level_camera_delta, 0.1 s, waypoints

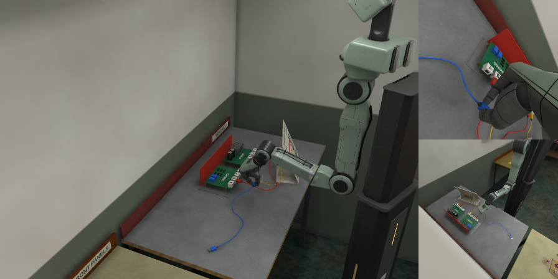R 206 1135 1649, 31 93 19, -79 15 59, 4, tips 19 38 149, 21 69 151, 8 54 76, -13 51 68. Base. Camera 1221, 0 48 88, 100 1 0

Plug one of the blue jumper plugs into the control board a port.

R490500502496465504496t501511497i502491497m500499500r500499501 B500500501
